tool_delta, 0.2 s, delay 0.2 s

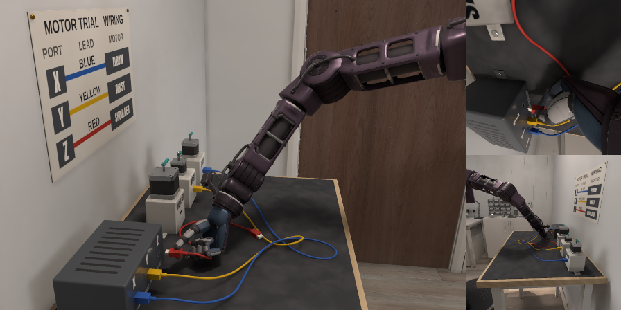R -99 454 720, -75 7 -66, 13 99 -4, 0, tips 12 29 104, 14 47 105, 6 37 54, -8 34 48, -17 33 45. Base. Camera 497, 0 34 94, 100 -1 0

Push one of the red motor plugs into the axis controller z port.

R489492476487492473500t505528487i504474486m500500500r500500500l501500500 B500500500
